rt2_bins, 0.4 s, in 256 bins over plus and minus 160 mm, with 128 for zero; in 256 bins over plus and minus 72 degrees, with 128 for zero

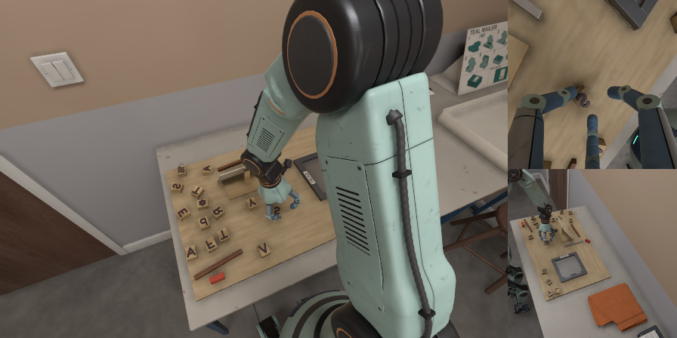R 332 -41 63, -12 -25 -96, -99 -5 14, 52, tips 0 -35 147, 29 17 147, -29 17 147. Base. Camera 41 180 711, 56 -25 -79, -40 -92 0

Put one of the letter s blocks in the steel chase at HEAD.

0 128 127 115 128 128 128 178 128 132 128 125 125 128 131 125 128 128 128 128
